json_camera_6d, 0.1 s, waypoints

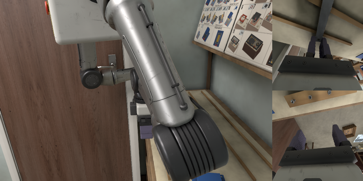R 33 126 703, 5 94 34, 2 34 -94, 77. L 97 50 1179, 6 94 34, 23 32 -92, 15. Base. Camera 489, -5 -94 -34
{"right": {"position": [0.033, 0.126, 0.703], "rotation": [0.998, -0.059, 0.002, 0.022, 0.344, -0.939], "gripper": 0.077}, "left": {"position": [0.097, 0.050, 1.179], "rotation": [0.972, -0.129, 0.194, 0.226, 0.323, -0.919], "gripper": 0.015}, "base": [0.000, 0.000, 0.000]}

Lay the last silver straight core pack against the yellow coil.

{"right": {"position": [0.032, 0.126, 0.703], "rotation": [0.998, -0.062, -0.008, 0.014, 0.345, -0.938], "gripper": 0.077}, "left": {"position": [0.094, 0.036, 1.144], "rotation": [0.973, -0.130, 0.188, 0.221, 0.327, -0.919], "gripper": 0.000}, "base": [0.000, 0.000, 0.000]}
